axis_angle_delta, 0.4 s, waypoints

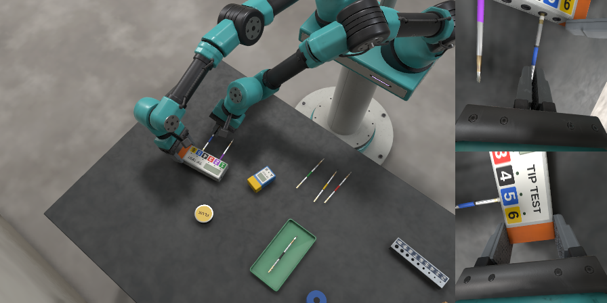R 827 -228 880, -6 45 -89, 99 14 0, 60. L 703 -186 882, 47 -25 -85, 12 -93 35, 4. Camera 1195 343 2210, -31 -31 -90, -62 78 -5

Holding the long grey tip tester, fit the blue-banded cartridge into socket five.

right position: -0.2 0.0 -0.1; rotation: 0.02 0.07 1.00 0.6; gripper: 4.6
left position: 2.6 0.3 0.0; rotation: 0.25 -0.34 0.91 0.1; gripper: 0.0
